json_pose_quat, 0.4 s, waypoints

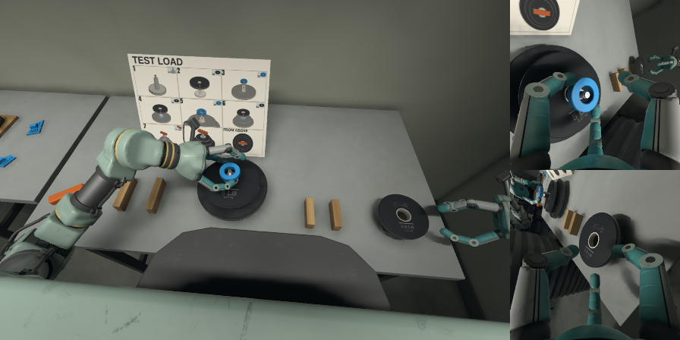R 350 -450 92, 17 82 -54, -11 -53 -84, 56, tips 0 -36 147, 31 18 147, -32 18 147. L 428 96 130, 28 -75 -60, 20 -57 80, 67, tips 0 47 147, 35 -19 148, -34 -19 148. Base. Head 5 56. Camera 95 4 625, 55 5 -83, 8 -100 0
{"right": {"position": [0.350, -0.450, 0.092], "rotation": [0.477, -0.873, 0.091, -0.046], "gripper": 0.056, "thumb": [0.000, -0.036, 0.147], "index": [0.031, 0.018, 0.147], "middle": [-0.032, 0.018, 0.147]}, "left": {"position": [0.428, 0.096, 0.130], "rotation": [0.438, 0.882, 0.153, 0.081], "gripper": 0.067, "thumb": [0.000, 0.047, 0.147], "index": [0.035, -0.019, 0.148], "middle": [-0.034, -0.019, 0.148]}, "base": [0.000, 0.000, 0.000], "head": [0.080, 0.978]}

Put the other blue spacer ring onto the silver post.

{"right": {"middle": [-0.031, 0.018, 0.147]}, "left": {"position": [0.428, 0.097, 0.103], "rotation": [0.438, 0.882, 0.154, 0.081], "gripper": 0.053, "index": [0.031, -0.019, 0.148], "middle": [-0.029, -0.017, 0.148]}, "head": [0.081, 0.976]}
